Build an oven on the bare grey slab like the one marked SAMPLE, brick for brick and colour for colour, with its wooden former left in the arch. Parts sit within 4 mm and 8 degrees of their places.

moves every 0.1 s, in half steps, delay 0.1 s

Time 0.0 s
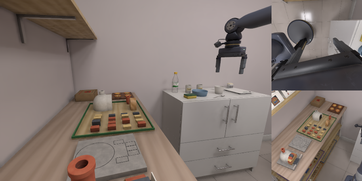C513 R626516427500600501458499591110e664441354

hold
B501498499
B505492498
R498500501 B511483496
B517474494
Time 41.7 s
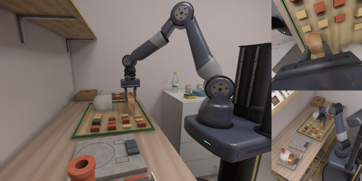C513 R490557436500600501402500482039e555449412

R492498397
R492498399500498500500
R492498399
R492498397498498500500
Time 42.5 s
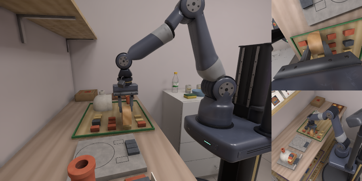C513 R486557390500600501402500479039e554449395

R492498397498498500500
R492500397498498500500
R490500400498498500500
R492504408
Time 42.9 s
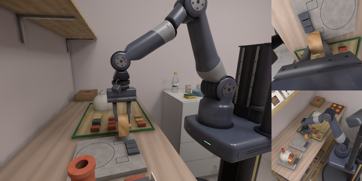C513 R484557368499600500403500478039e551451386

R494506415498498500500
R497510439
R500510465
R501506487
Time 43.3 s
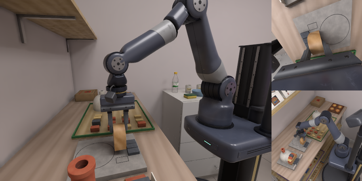C513 R483560354500600500403499477039e548454379

hold
R500498502
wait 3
R501498504
hold
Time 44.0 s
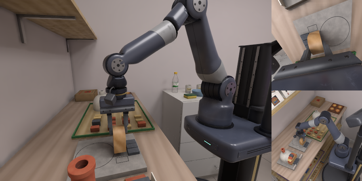C513 R483560353499600499403499477039e548454379

R503498503
hold
hold
hold
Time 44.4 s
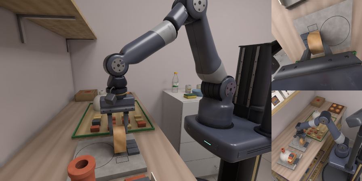C513 R483560354499600499403499477039e548454379

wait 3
R502506502
R503514503
R503516503
R502514502
R504510501
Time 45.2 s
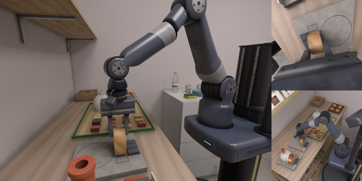C513 R483563354499600499403499477039e547455379

R504506501
hold
hold
R500498502
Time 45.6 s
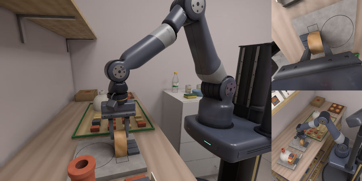C513 R483565354499600499403499477039e546455378

hold
hold
R502498502500500500512
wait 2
R500500502
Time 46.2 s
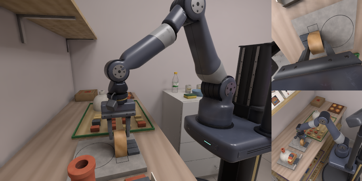C513 R483565354499600499403499477051e546455378

hold
hold
hold
R502482502
R503460503
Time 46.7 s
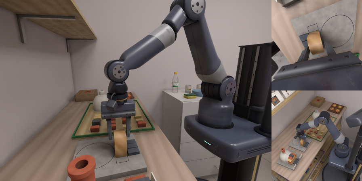C513 R483565354500600500403500477051e547455379

R502434508
R502418518500502500500
R505422540
R506444562502502500500
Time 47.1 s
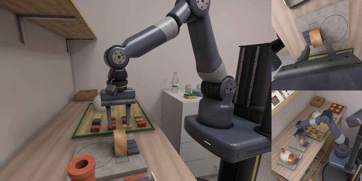C513 R484550357499600499403499477051e554449383

R507486578502504500500
R509526586500504500500
R508550584
R509560578500502500500
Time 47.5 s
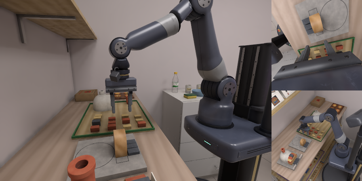C513 R485550374499600500402499480051e556448390

R508562574502504500500
R509564576502504500500
R507558570
R508550562500502500500
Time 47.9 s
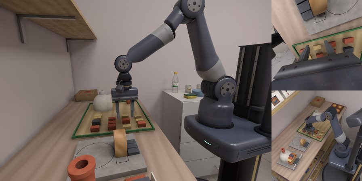C513 R487564390500600500402500482051e550451395

R506536546
R505524530
R503512514
R501502504
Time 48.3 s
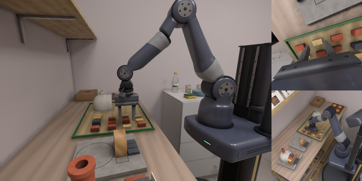C513 R488571399500600500402500483051e547452398

hold
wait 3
R502498498
hold
hold
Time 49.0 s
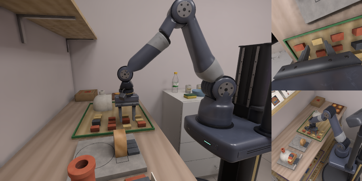C513 R488571399500600500402500483051e547452398

hold
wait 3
R500512500500502500500
R498524500
R498534500
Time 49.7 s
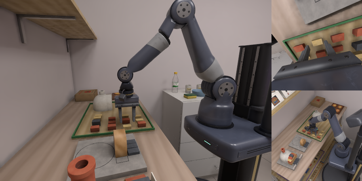C513 R487574399500600500401500483051e545454398

R500534500
R500528500
R500516500
R500506500
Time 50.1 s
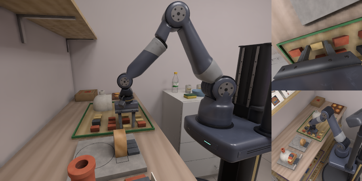C513 R487580399500600500401500483051e541456398

R502502500
hold
hold
R500498502500500502484
hold
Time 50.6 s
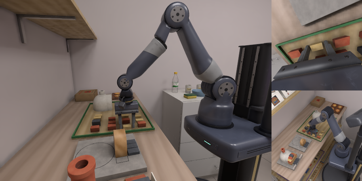C513 R487580399500600500401500483051e541457398

hold
hold
R502500500500500500494
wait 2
R501478496
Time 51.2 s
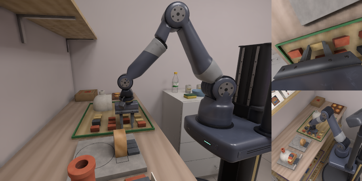C513 R487580399499600501401499483039e541456398

R501456487
R500436465500498500500
R501426440
R503430420500498500500
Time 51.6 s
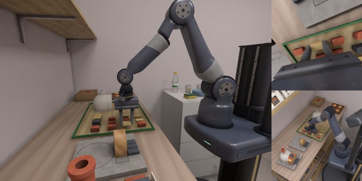C513 R487570393499600501402499483039e549451394

R502440407500496500500
R500452400
R501460395498498498500
R501464395498498498500
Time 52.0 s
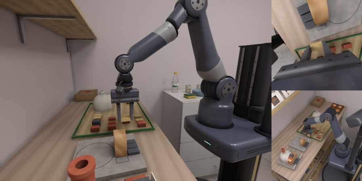C513 R487558372499600501402499481039e554449387

R501468393500496500500
R501484395
R499502396498498500500
R499538422498498500500
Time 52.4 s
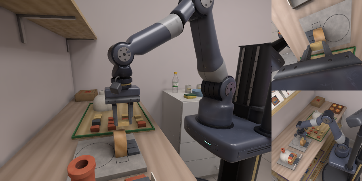C513 R487553349499600501402500479039e553452377

R498566453498498500500
R498564480498498500500
R500544498
R501522504
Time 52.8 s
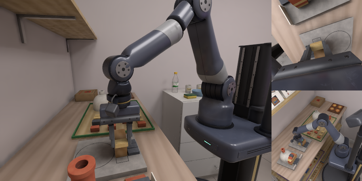C513 R486565339499600501403500477039e547457371

hold
hold
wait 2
R501498504
hold
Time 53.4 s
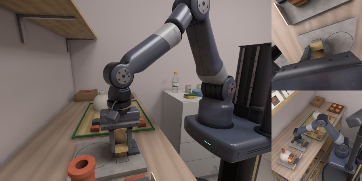C513 R486566339499600500403499477039e546457371

hold
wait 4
R501512504502498500500
R501526506
R502532508
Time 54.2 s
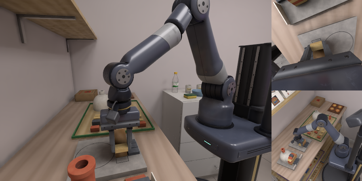C513 R486568340499600501403500476039e545458370

R502532508500500502500
R501528506
R501522506
R501514506
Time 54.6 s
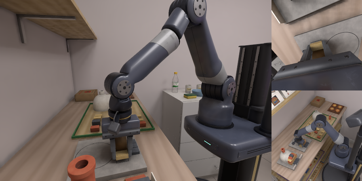C513 R486575341499600502403499476039e542461369

R501508504
R500504502
hold
hold
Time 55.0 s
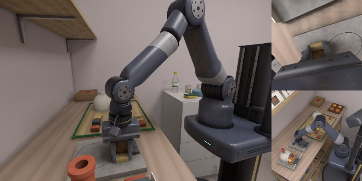C513 R486577341499600502403499476039e542461369

hold
hold
R500500502500500500513
hold
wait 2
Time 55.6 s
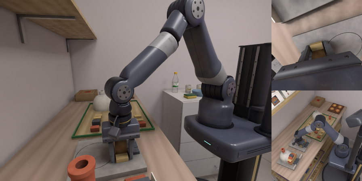C513 R486577341499600502403499476052e542461369

hold
hold
R502478502
R502452502
R501422504498500500500
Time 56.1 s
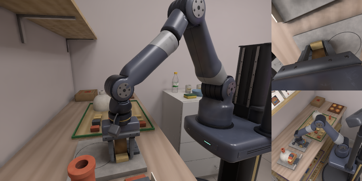C513 R486572341499600502403499476052e544459370

R502404510496502499500
R507394523
R511402541498502498500
R515448568496502499500
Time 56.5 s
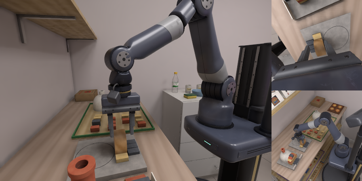C513 R487551346499600499403499478052e554451378

R520496592496502499500
R523522605496502499500
R523530605498502498500
R523534603498502498500
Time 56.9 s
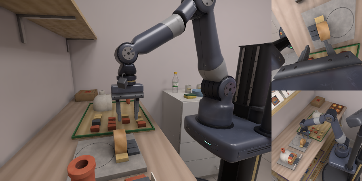C513 R492554368500600496402499479052e559447388

R522534602498502498500
R522534602498502500500
R522534602498502500500
R525534603498504498500
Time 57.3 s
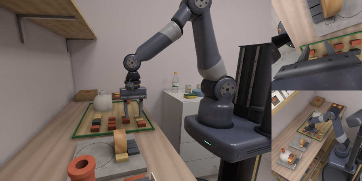C513 R497561390500600493402499481052e559446396

R522534602498504498500
R522532598498502498500
R519528588498500500500
R515522566498500500500
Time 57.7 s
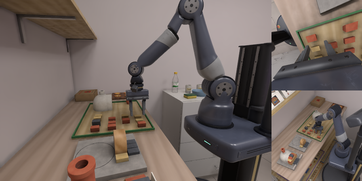C513 R502569411501600491402499482052e556448405

R510514543
R505506521
hold
hold
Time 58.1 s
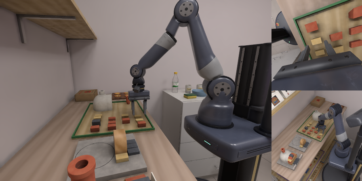C513 R503571417501600490402499482052e555448408

hold
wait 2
R500500498
hold
hold
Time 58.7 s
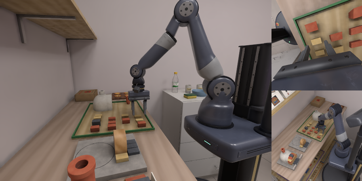C513 R503571417501600490402499482052e555449408

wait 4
R502512500
R502526500
R502534500
R502534498500502500500
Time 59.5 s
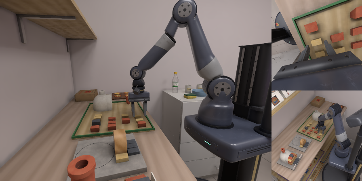C513 R503575417501600490402499482052e552450409

R502526498
R502518500
hold
hold
